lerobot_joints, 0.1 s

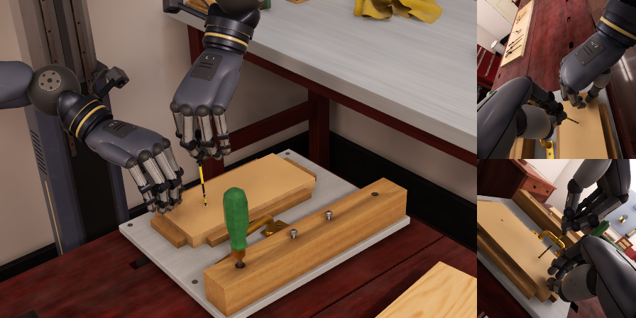R joints 0 34 -49 108 -27 -36 60, 433 -91 38, 36 14 -92, 87 32 39, 2, tips 15 39 124, 21 56 125, 4 56 125, -12 57 121, -28 58 110. L joints 52 24 -81 97 53 -50 3, 457 -44 110, 0 1 -100, -37 93 1, 0, tips 15 -49 121, 22 -48 123, 7 -50 124, -13 -48 122, -28 -50 109. Torso joints 916. Base. Camera 1218 -511 617, -71 49 -51, 60 80 -6
{"right_j1.pos": -0.4, "right_j2.pos": 34.1, "right_j3.pos": -49.2, "right_j4.pos": 108.0, "right_j5.pos": -27.4, "right_j6.pos": -35.8, "right_j7.pos": 59.8, "right_grip.pos": 2, "right_thumb_x.pos": 14.8, "right_thumb_y.pos": 38.6, "right_thumb_z.pos": 123.9, "right_index_x.pos": 21.4, "right_index_y.pos": 55.6, "right_index_z.pos": 125.0, "right_middle_x.pos": 4.0, "right_middle_y.pos": 55.5, "right_middle_z.pos": 125.1, "right_ring_x.pos": -12.0, "right_ring_y.pos": 56.5, "right_ring_z.pos": 121.1, "right_little_x.pos": -27.8, "right_little_y.pos": 57.6, "right_little_z.pos": 109.6, "left_j1.pos": 52.1, "left_j2.pos": 24.1, "left_j3.pos": -81.1, "left_j4.pos": 96.5, "left_j5.pos": 52.9, "left_j6.pos": -50.4, "left_j7.pos": 3.1, "left_grip.pos": 0, "left_thumb_x.pos": 14.6, "left_thumb_y.pos": -48.9, "left_thumb_z.pos": 120.8, "left_index_x.pos": 22.2, "left_index_y.pos": -47.9, "left_index_z.pos": 123.2, "left_middle_x.pos": 7.5, "left_middle_y.pos": -50.5, "left_middle_z.pos": 124.0, "left_ring_x.pos": -12.8, "left_ring_y.pos": -47.6, "left_ring_z.pos": 121.7, "left_little_x.pos": -28.0, "left_little_y.pos": -49.5, "left_little_z.pos": 109.1, "t1.pos": 916.0, "forward.pos": 0.0, "left.pos": 0.0, "turn_left.pos": 0.0}

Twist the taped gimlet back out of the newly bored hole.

{"right_j1.pos": -0.7, "right_j2.pos": 33.9, "right_j3.pos": -49.1, "right_j4.pos": 106.8, "right_j5.pos": -27.8, "right_j6.pos": -35.2, "right_j7.pos": 60.1, "right_grip.pos": 19, "right_thumb_x.pos": 13.9, "right_thumb_y.pos": 22.6, "right_thumb_z.pos": 126.9, "right_index_x.pos": 21.4, "right_index_y.pos": 55.6, "right_index_z.pos": 125.0, "right_middle_x.pos": 4.0, "right_middle_y.pos": 55.5, "right_middle_z.pos": 125.1, "right_ring_x.pos": -12.0, "right_ring_y.pos": 56.5, "right_ring_z.pos": 121.1, "right_little_x.pos": -27.8, "right_little_y.pos": 57.6, "right_little_z.pos": 109.6, "left_j1.pos": 44.7, "left_j2.pos": 21.3, "left_j3.pos": -76.6, "left_j4.pos": 102.0, "left_j5.pos": 28.3, "left_j6.pos": -61.7, "left_j7.pos": 34.0, "left_grip.pos": 0, "left_thumb_x.pos": 20.6, "left_thumb_y.pos": -79.8, "left_thumb_z.pos": 100.6, "left_index_x.pos": 19.4, "left_index_y.pos": -32.9, "left_index_z.pos": 115.5, "left_middle_x.pos": 4.6, "left_middle_y.pos": -38.7, "left_middle_z.pos": 117.5, "left_ring_x.pos": -12.8, "left_ring_y.pos": -47.5, "left_ring_z.pos": 121.7, "left_little_x.pos": -27.9, "left_little_y.pos": -49.5, "left_little_z.pos": 109.1, "t1.pos": 915.5, "forward.pos": -0.1, "left.pos": 0.0, "turn_left.pos": 0.0}
